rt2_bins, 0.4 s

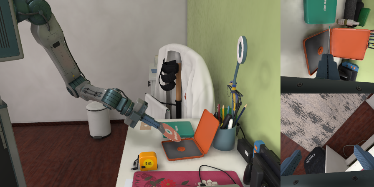R 724 -239 192, 0 0 -100, 0 100 0, 110. L 507 487 97, 60 57 -56, 41 38 83, 0. Camera 1123 -128 515, -72 63 -31, 67 74 -6

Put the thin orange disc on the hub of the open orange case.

0 128 128 128 128 128 128 0 164 138 115 129 127 126 255
